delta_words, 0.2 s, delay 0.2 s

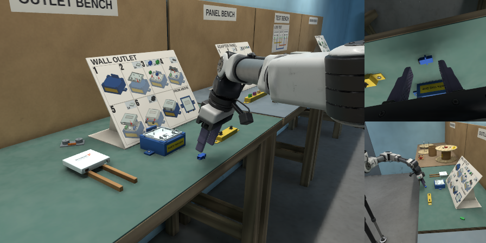R 61 293 701, -27 94 20, -59 0 -81, 48. Base. Camera 1139, 0 31 95, 100 1 0

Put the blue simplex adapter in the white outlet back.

R left 7 down 21 away 4 tipaway 0 B500500500
